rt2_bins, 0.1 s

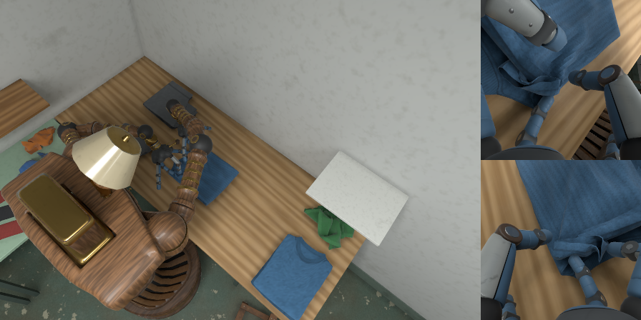R 634 144 857, 0 -63 -77, -30 74 -60, 44, tips 0 -32 179, 146 0 157, 0 32 179, -146 0 157. L 419 127 855, 0 -66 -75, 30 -71 63, 40, tips 0 30 179, 145 0 158, 0 -30 179, -146 0 158. Base. Camera -65 -626 2520, 41 27 -87, 64 -77 6

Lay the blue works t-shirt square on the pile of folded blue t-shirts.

0 128 130 130 137 127 129 197 128 128 128 128 128 128 128 128 128 128 128 128 128 130 130 139 128 128 202 128 128 128 128 128 128 128 128 128 128 128 128 128 128 128
